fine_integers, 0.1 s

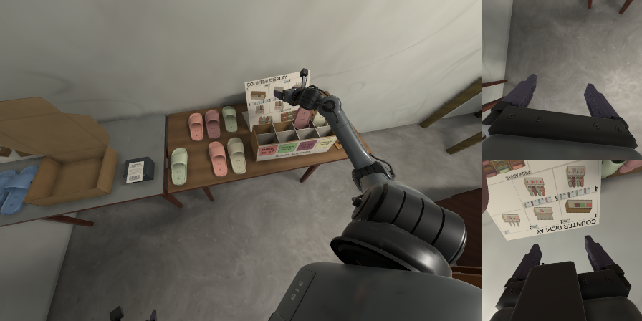R 498 -711 1069, 74 -48 -47, 54 84 0, 87. L 326 326 867, 35 13 -93, -48 -82 -30, 94. Base. Head -49 60. Camera 204 -50 1586, 33 -37 -87, -75 -66 0
49751,-71137,106863,5886,19914,-3565,8722,32607,32639,86690,-27595,8074,-4445,9400,0,0,0,-8478,10505

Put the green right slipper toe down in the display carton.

49721,-71040,106775,5885,19914,-3543,8722,32592,32779,86693,-27588,8071,-4411,9400,4992,-1475,713,-8469,10507
